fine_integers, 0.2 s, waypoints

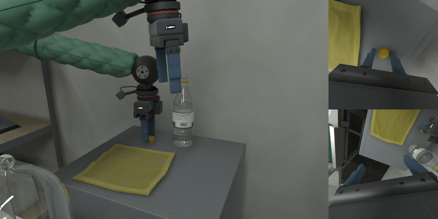R 925 93 236, 7 0 -100, 1 100 0, 110. L 908 322 23, -1 0 -100, 50 87 0, 42. Camera 815 -400 327, 19 94 -29, 98 -20 -2
92520,9266,23588,103,30715,-62,11000,90778,32174,2256,-8086,-30301,42,4246

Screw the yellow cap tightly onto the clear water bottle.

92500,9260,23602,106,30713,-70,11000,90816,32182,1839,-8093,-30339,3,4246
